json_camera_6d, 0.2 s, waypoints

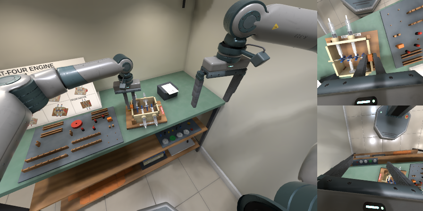R 201 -18 463, 0 73 68, -97 16 -17, 128. L -157 6 700, 0 73 68, -98 15 -16, 25. Base. Head -13 43. Camera 577, 0 -73 -69
{"right": {"position": [0.201, -0.018, 0.463], "rotation": [0.228, 0.666, -0.710, -0.974, 0.155, -0.167], "gripper": 0.128}, "left": {"position": [-0.157, 0.006, 0.700], "rotation": [0.222, 0.666, -0.712, -0.975, 0.151, -0.162], "gripper": 0.025}, "base": [0.000, 0.000, 0.000], "head": [-0.230, 0.751]}

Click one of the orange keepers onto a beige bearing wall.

{"right": {"position": [0.201, -0.018, 0.464], "rotation": [0.228, 0.666, -0.710, -0.974, 0.156, -0.166], "gripper": 0.128}, "left": {"position": [-0.157, 0.001, 0.696], "rotation": [0.222, 0.666, -0.712, -0.975, 0.151, -0.162], "gripper": 0.030}, "base": [0.000, 0.000, 0.000], "head": [-0.230, 0.751]}
